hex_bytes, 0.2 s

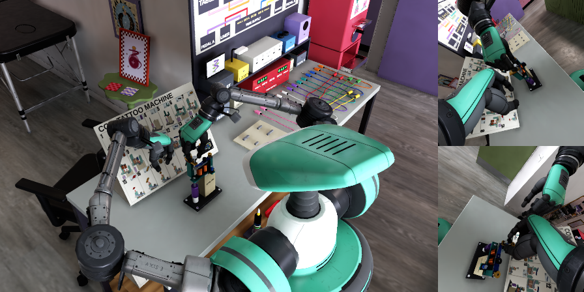R -79 838 936, -4 100 -2, -80 -4 -60, 8, tips 15 31 124, 16 63 126, 6 44 67, -10 41 60, -22 41 54. L -170 810 870, 0 100 0, -61 0 -80, 12, tips 15 -28 124, 15 -66 126, 7 -43 74, -10 -41 66, -21 -39 59. Base. Camera 1950, 0 65 76, 100 0 0

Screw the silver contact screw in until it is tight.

800800800800800800EB479681F8008787D67FE8017FF80F80080080080A7FC80C800800800800800800DF7800800800800800800800800800800800800800800800800800800
